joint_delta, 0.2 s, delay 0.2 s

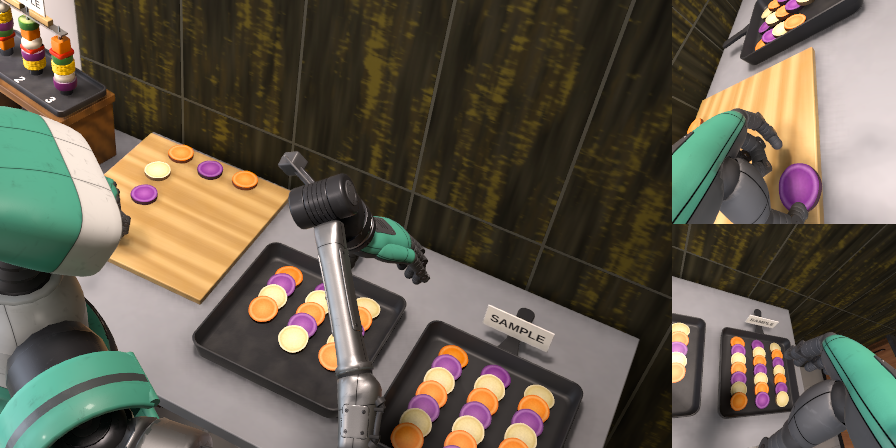R joints 102 52 -61 117 -103 103 -120, 436 -155 396, 0 0 -100, 100 0 0, 96, tips 15 -12 123, 21 106 124, 4 106 125, -13 107 122, -28 104 102. L joints -50 35 51 125 85 -69 -49, 256 426 50, 1 0 -100, -83 56 -1, 41, tips 15 -8 118, 15 -85 118, 6 -43 74, -10 -40 66, -22 -39 59. Torso joints 320. Base. Camera -120 -788 1278, 44 58 -68, 85 -52 10

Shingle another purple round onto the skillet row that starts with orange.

L501502496488499499492501t500500500i500500500m500500500r500499499l500500500 B500500500
